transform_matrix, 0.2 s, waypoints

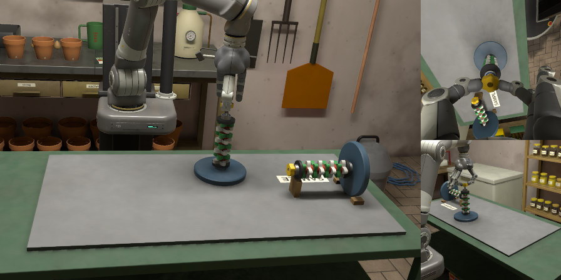R 544 275 236, 0 0 -100, -96 27 0, 28, tips 0 -28 157, 30 106 172, 0 23 160, -30 96 176. Base. Camera 1807 -28 713, -89 19 -41, 16 98 9
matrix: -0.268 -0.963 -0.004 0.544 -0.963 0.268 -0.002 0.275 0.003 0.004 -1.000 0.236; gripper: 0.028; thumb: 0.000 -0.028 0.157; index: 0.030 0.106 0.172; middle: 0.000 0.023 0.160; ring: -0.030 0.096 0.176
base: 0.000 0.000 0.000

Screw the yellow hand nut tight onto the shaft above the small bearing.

matrix: -0.268 -0.963 -0.004 0.544 -0.963 0.268 -0.001 0.275 0.002 0.003 -1.000 0.231; gripper: 0.013; thumb: 0.000 -0.024 0.156; index: 0.030 0.108 0.171; middle: 0.000 0.016 0.157
